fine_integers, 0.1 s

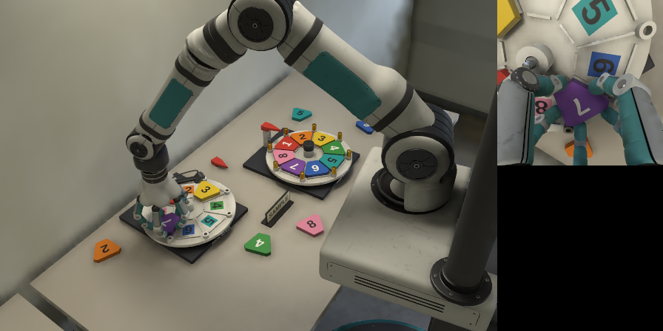R 603 109 58, 1 1 -100, 22 98 1, 59, tips 0 -39 146, 30 -10 146, 22 30 146, -22 30 146, -31 -10 146. Base. Camera -21 733 912, 40 -66 -63, -89 -46 -7
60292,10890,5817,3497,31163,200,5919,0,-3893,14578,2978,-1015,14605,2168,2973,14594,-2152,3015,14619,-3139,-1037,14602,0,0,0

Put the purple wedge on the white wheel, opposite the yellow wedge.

60287,10715,5811,3634,31156,181,4605,0,-3993,14578,2978,-1115,14605,2168,2974,14694,-2252,3015,14619,-3239,-1037,14602,-15,7,2
